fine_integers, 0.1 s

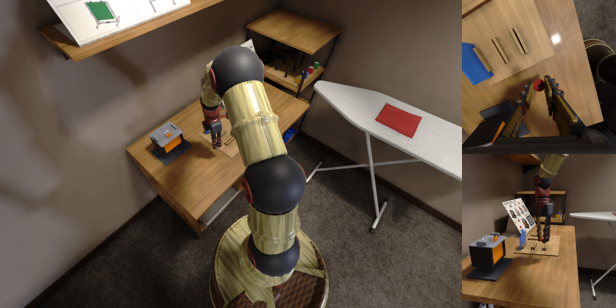R 571 -214 121, -1 -1 -100, -97 24 0, 25. Camera 32 142 945, 43 -37 -82, -65 -76 0
57075,-21410,12069,19258,-24681,46,2541

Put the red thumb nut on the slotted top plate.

59784,-15956,14884,22655,-21736,-93,1643
